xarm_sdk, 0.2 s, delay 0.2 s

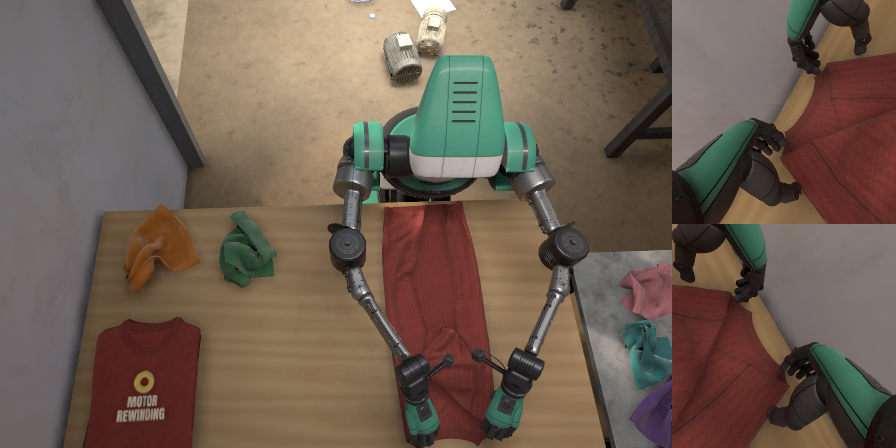R 787 -81 854, 6 -12 -99, 89 46 0, 56, tips 15 12 124, 21 82 125, 4 83 125, -13 83 121, -28 86 109. L 771 108 847, 4 12 -99, -91 42 1, 57, tips 15 -11 124, 21 -82 125, 4 -83 125, -13 -83 122, -28 -86 109. Base. Camera 820 -292 2176, -40 0 -92, 0 100 0
right.set_servo_cartesian([786.7, -80.9, 854.0, -180.0, 8.0, 117.2])
right.set_gripper_position(495)
right.move_thumb(14.5, 11.6, 124.2)
right.move_index(21.3, 82.5, 125.2)
right.move_middle(3.5, 82.6, 125.5)
right.move_ring(-12.9, 83.2, 121.4)
right.move_little(-28.0, 85.7, 109.4)
left.set_servo_cartesian([771.3, 108.4, 847.4, 179.4, 7.1, -114.9])
left.set_gripper_position(501)
left.move_thumb(14.6, -10.8, 124.5)
left.move_index(21.3, -82.2, 125.3)
left.move_middle(4.2, -82.7, 125.1)
left.move_ring(-12.5, -83.0, 121.8)
left.move_little(-27.7, -85.7, 109.5)
base.move(0.0, 0.0, 0.0)

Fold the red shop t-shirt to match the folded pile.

right.set_servo_cartesian([788.7, -80.6, 852.6, -180.4, 8.4, 116.9])
right.move_thumb(14.6, 12.2, 124.2)
right.move_index(21.3, 82.6, 125.2)
right.move_middle(3.6, 82.1, 125.5)
right.move_ring(-12.8, 82.6, 121.4)
right.move_little(-27.9, 85.6, 109.4)
left.set_servo_cartesian([772.2, 107.3, 846.2, 179.7, 7.7, -114.6])
left.set_gripper_position(504)
left.move_thumb(14.6, -11.4, 124.5)
left.move_index(21.3, -82.1, 125.3)
left.move_middle(4.2, -82.5, 125.2)
left.move_little(-27.5, -85.2, 109.5)
base.move(-0.2, 0.0, 0.0)
